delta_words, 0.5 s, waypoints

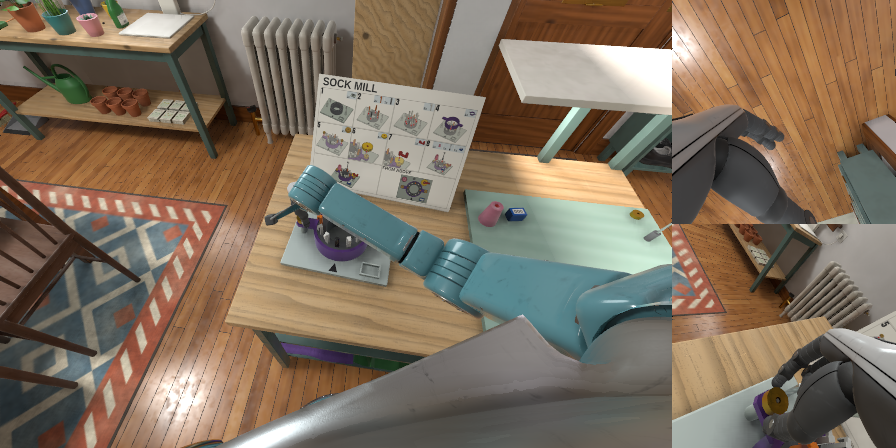R -86 571 438, 0 100 -1, -30 1 95, 17, tips 9 23 125, 22 67 126, 6 45 69. L -248 787 -493, 15 25 -96, 18 -96 -22, 96, tips 15 12 123, 21 -106 124, 4 -106 125. Base. Head -21 54. Camera 1427, 0 81 59, 100 0 0

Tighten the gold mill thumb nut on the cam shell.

R close 17t497517498i503483497m500500499
